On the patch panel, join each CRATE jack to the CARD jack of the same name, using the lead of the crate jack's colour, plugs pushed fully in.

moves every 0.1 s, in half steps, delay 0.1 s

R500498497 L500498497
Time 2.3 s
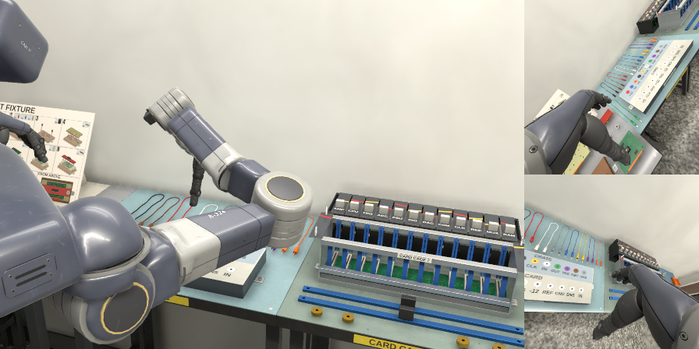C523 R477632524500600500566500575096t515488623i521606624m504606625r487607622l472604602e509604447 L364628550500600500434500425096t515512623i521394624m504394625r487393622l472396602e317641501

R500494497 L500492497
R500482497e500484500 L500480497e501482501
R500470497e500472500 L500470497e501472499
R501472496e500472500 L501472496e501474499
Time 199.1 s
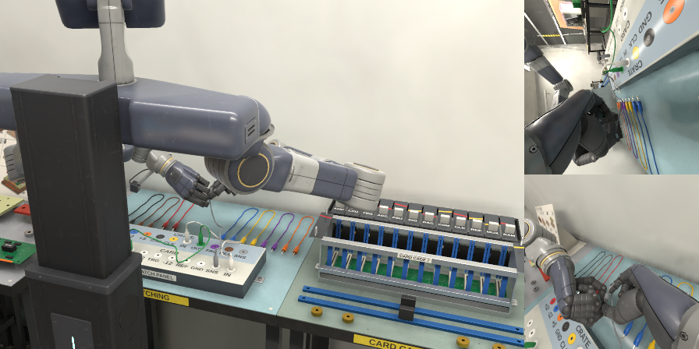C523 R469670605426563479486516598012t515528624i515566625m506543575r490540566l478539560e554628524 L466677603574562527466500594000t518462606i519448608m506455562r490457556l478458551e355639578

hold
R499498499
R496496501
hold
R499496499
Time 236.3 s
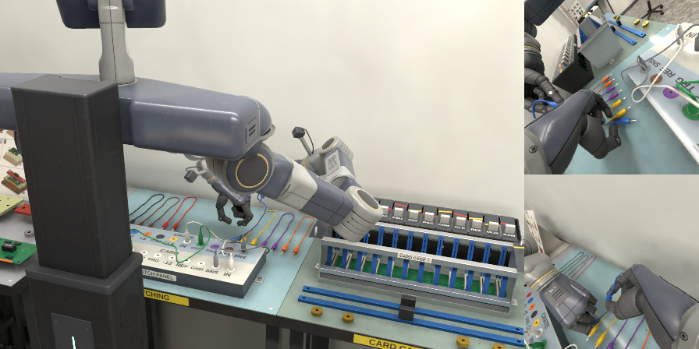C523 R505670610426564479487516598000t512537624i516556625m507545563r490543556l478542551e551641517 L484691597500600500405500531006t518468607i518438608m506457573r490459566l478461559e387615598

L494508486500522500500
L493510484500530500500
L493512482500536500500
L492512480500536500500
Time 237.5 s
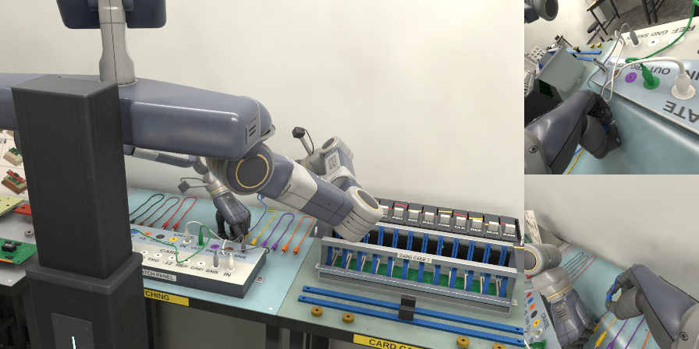C523 R505670610426564479487516598000t512537624i516556625m507545563r490543556l478542551e551641517 L481702590500600499431501572006t518468607i518438608m506457573r490459566l478461559e395626596

hold
hold
hold
hold
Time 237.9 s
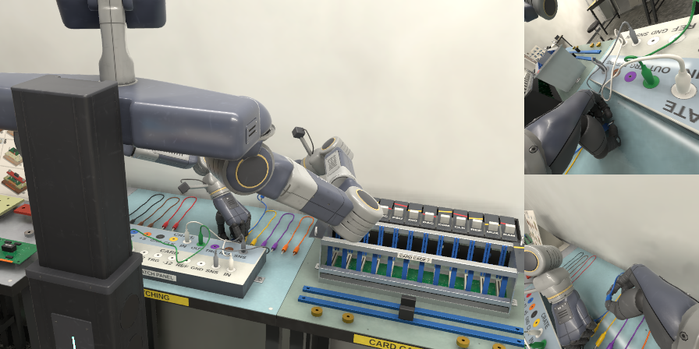C523 R505670610426564479487516598000t512537624i516556625m507545563r490543556l478542551e551641517 L482702590500600499431501572006t518468607i518438608m506457573r490459566l478461559e395626595

Lt500495500i501506500
hold
hold
Li500506499
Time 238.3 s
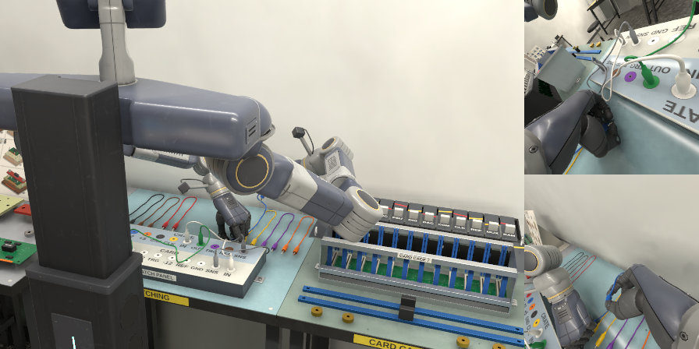C523 R505670610426564479487516598000t512537624i516556625m507545563r490543556l478542551e551641517 L482702590500600499431501572000t518465607i519442609m506457573r490459566l478461559e395626595

Li500506499
Lt500499499
L499500499t500498499i501505499
Lt500499499i500502499
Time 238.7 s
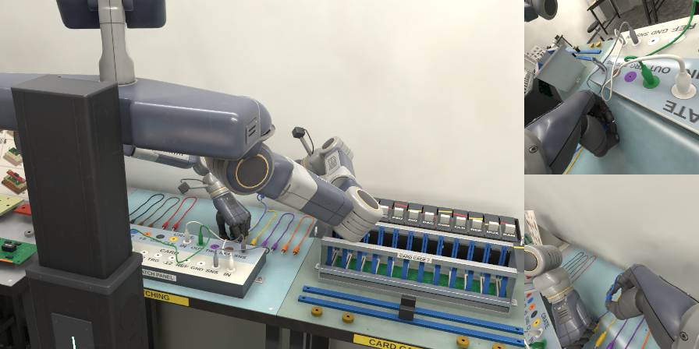C523 R505670610426564479487516598000t512537624i516556625m507545563r490543556l478542551e551641517 L482702590500600499431501572000t518463607i519447608m506457573r490459566l478461559e395626595

L499502499t500496498i501504498m500499498r500500498l501500498
Li501504498m500500497r500500497
L499502499i501504498m500500497l501500497
L499502499m500500497r500500497
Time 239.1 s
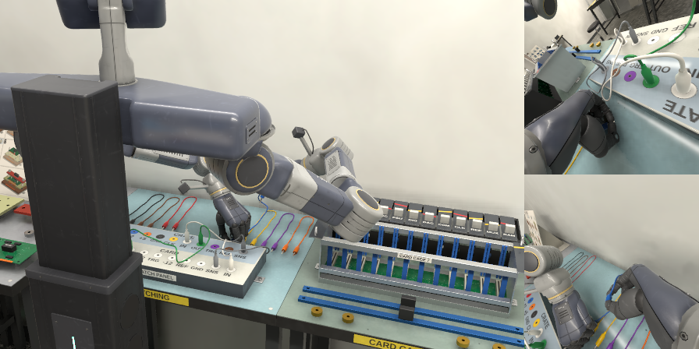C523 R505670610426564479487516598000t512537624i516556625m507545563r490543556l478542551e551641517 L482703590500600499431501572000t518462606i520449608m506456572r490459564l479461558e395627595

Lt500495498i500505497m500500497r500500497l500500498
Lm500500497l500500498
Li501505497m500500497r500500497l500499498
hold
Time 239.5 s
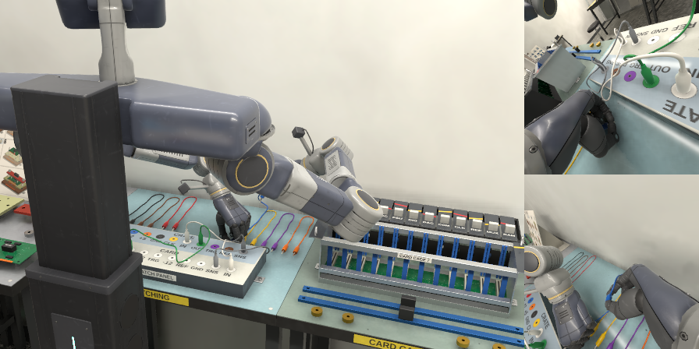C523 R505670610426564479487516598000t512537624i516556625m507545563r490543556l478542551e551641517 L482703590500600499431501572000t517462606i519449608m506457568r490460560l479460555e395627595

Lm500500497r500499497l500499498
hold
hold
Lm500499498r499499498l500499498
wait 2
L497484500
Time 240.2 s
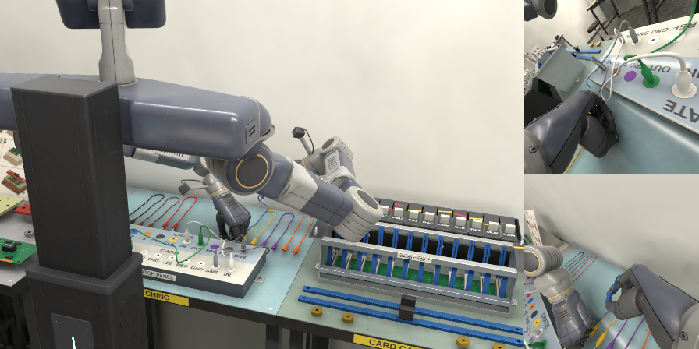C523 R505670610426564479487516598000t512537624i516556625m507545563r490543556l478542551e551641517 L482703590500600499431501572000t517462606i519449608m506456563r490458556l478458551e395627595

L497464500
L496444499501500499500
R496496496 L489438503503502497500e479466510
R489482489501498496500 L465444513510508490500e455468508
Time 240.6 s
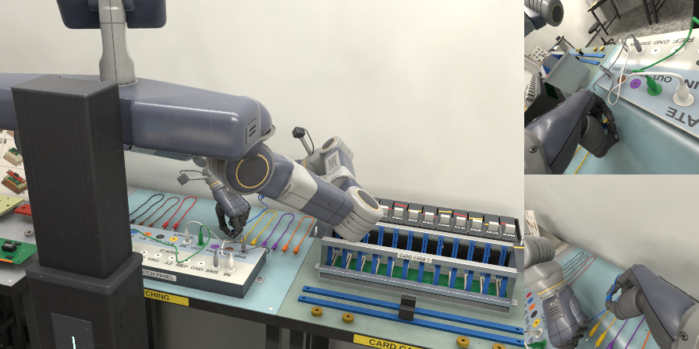C523 R505670610426564479487516598000t512537624i516556625m507545563r490543556l478542551e551641517 L481694590501600500431501572000t517462606i519449608m506456563r490458556l478458551e393624596

R477464480504494493500 L442454524516516482500e426482500
R461446466507490487500 L431462529518518479500t501496498m500500501r500499501l501500501e411492490
R445440450510488482500 L429468531518518476500e412500483
R431458436509488483500 L432474528518516473500e417510476
